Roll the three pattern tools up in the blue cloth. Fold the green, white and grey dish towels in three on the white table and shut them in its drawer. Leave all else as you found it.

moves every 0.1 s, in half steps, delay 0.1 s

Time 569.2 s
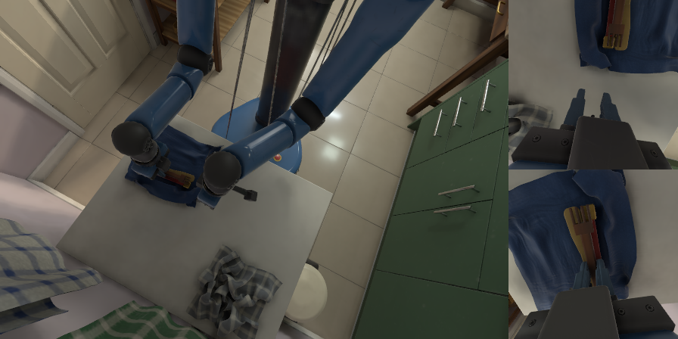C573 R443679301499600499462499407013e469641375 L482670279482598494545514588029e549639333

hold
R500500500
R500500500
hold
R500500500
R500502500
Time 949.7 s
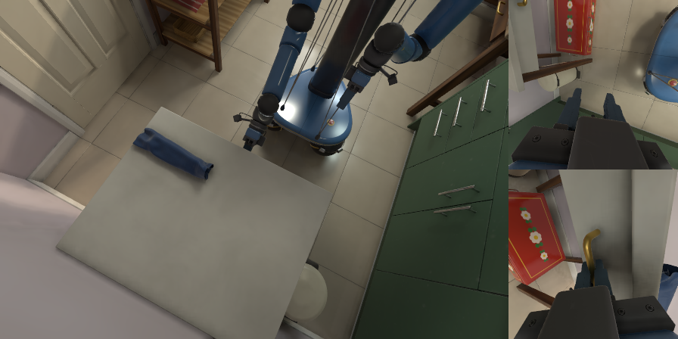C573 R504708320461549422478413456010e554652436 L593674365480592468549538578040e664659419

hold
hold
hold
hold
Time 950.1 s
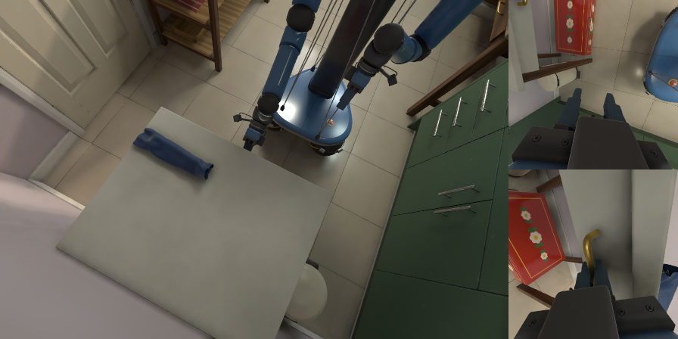C573 R504708320461549422478413456010e554652436 L592674365480592468549538578040e664659419

R499502498
hold
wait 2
R500500500
hold
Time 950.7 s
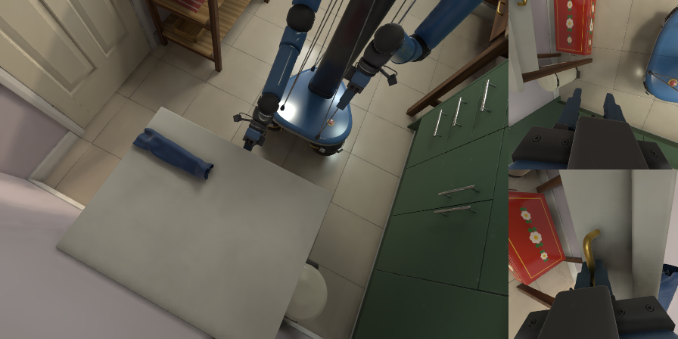C573 R504708320461549422478413456010e554652436 L592674365480593468549538578040e664659419

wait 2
R500500500500500500505
hold
R500502500500500500510
hold
R500500500
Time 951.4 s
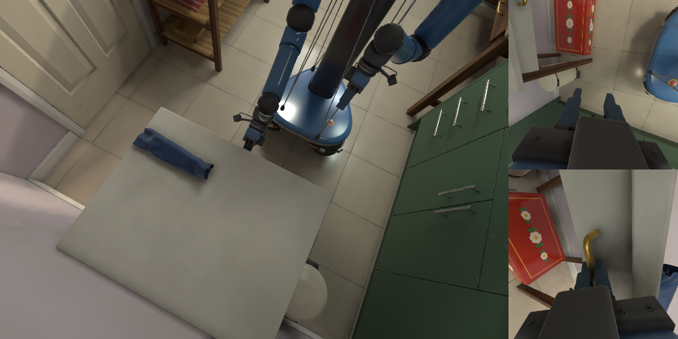C573 R504708320461549422478413456015e554652436 L592674365480593468549538578040e664659419

R501498502
hold
R501498502
R501498502500500500508
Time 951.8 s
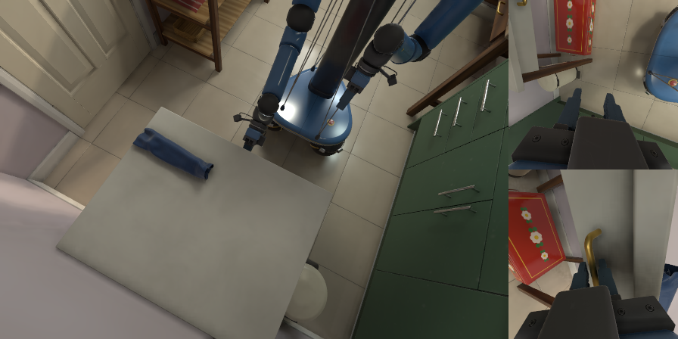C573 R504708320461549422478413456020e554652436 L592674365480593468549538578040e664659419

R501498502
hold
hold
hold
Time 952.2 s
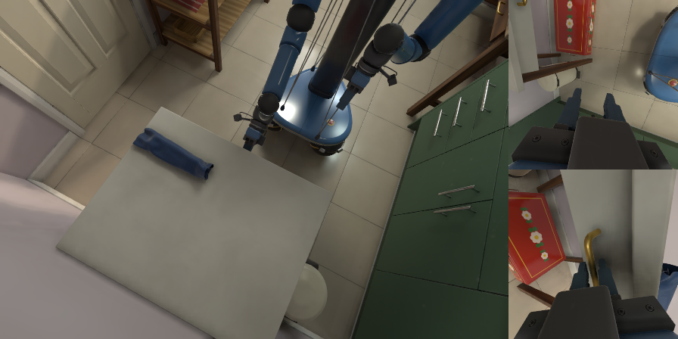C573 R505708320461549422478413456020e554653437 L592674365480593468549538578040e664659419

hold
R501498502500500500503
R504494507
R507490514
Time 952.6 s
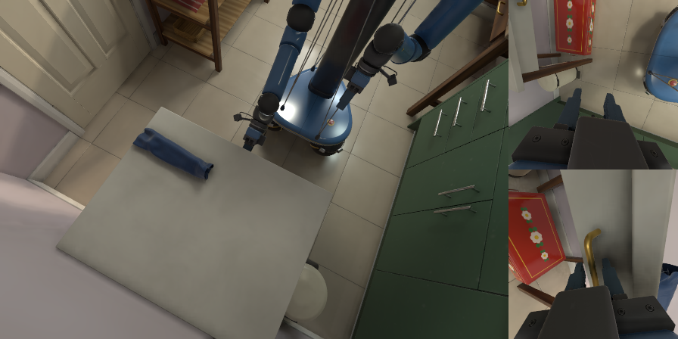C573 R505708321461549422478413456031e555653437 L592674365480593468549538578040e664659419

R510486520
R512486523
R513484525
R514484527500500500505
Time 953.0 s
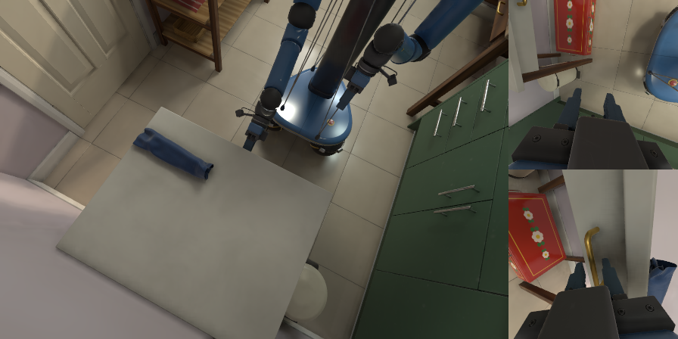C573 R507705325461549422478413456031e557655442 L592674365480593468549538578040e664659419

R515482533502500499500
R517478538505500497508
R520472548509498495500
R523470558511496494504
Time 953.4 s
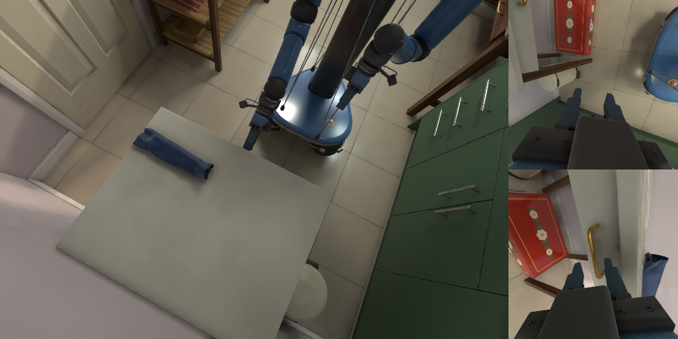C573 R510701332461551423477414454039e560657451 L592674365480593468549538578040e664659419

R526468563513498495500
R527468565515498494503
R527468565514496493500
R525468566514496493504
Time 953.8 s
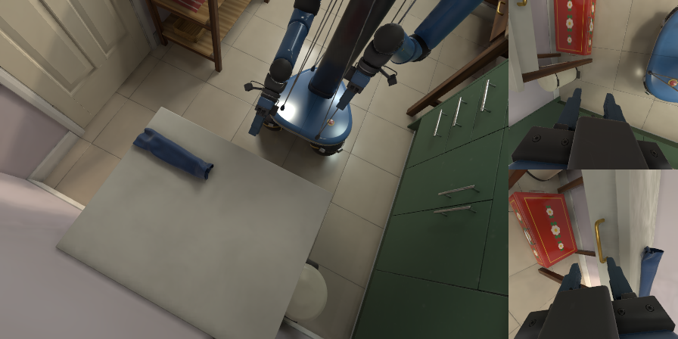C573 R516694346465560428475420445046e564659463 L592674365480593468549538578040e664659419

R525468566515498494500
R527470565515498494503
R526470563514498493500
R524468564514498493504
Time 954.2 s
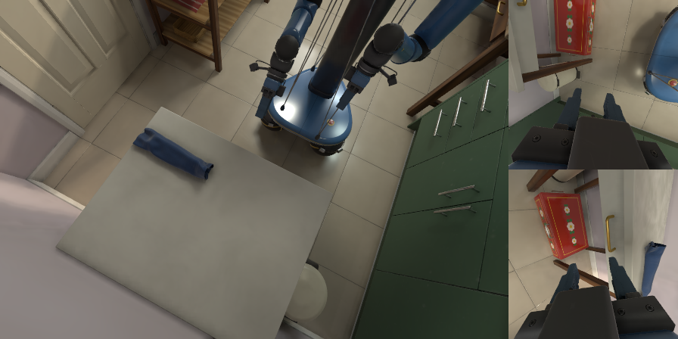C573 R522687360470569435472428436053e568659473 L592674365480593468549538578040e664659419

R525468566514498493500
R525468566514498493503
R525468566515498494500
R525470561515496494500
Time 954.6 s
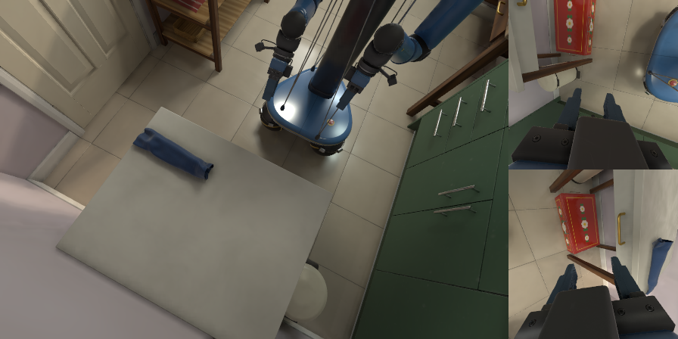C573 R528679375475578442470437429060e571658480 L592674365480593468549538578040e664659419

R516482539509498495500
hold
hold
hold
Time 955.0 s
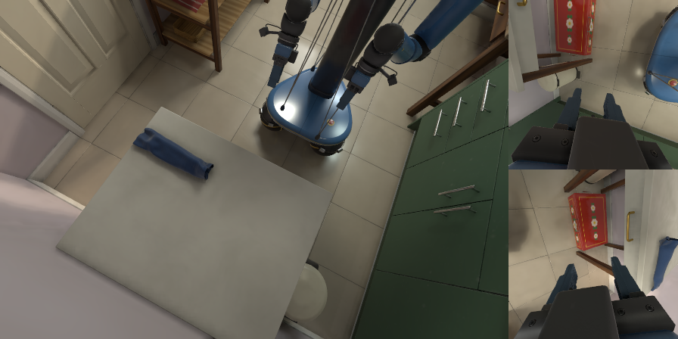C573 R532675384479582447469443424060e573657484 L592674365480593468549538578040e664659419

hold
hold
hold
hold
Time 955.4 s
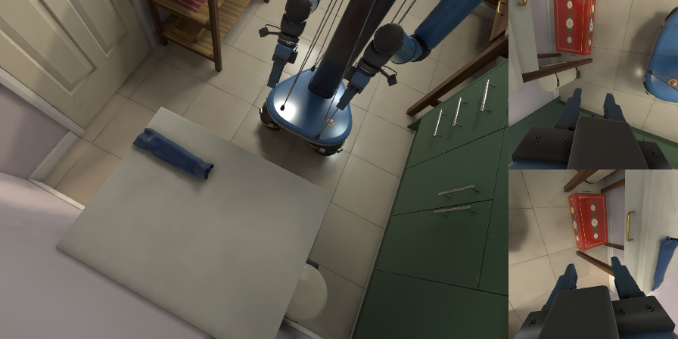C573 R531675384479582447469443424060e573657483 L592674365480593468549538578040e664659419

hold
hold
hold
hold
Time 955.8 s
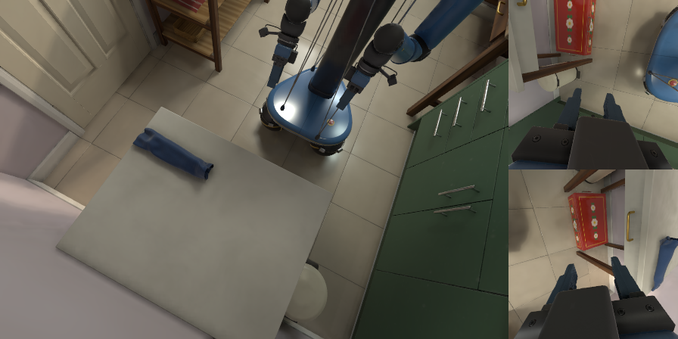C573 R531675384479582447469443424060e573657483 L592674365480593468549538578040e664659419

hold
hold
hold
hold
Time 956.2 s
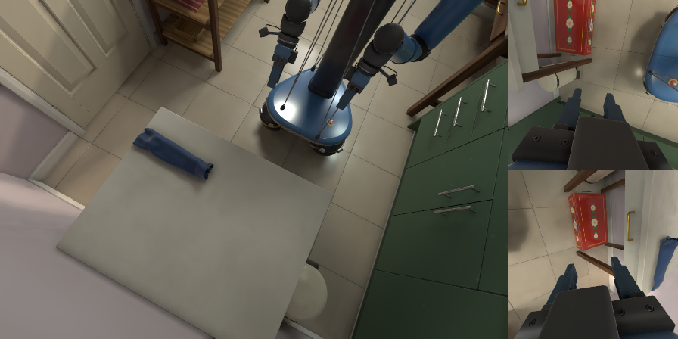C573 R531675384479582447469443424060e573657483 L592674365480593468549538578040e664659419

done
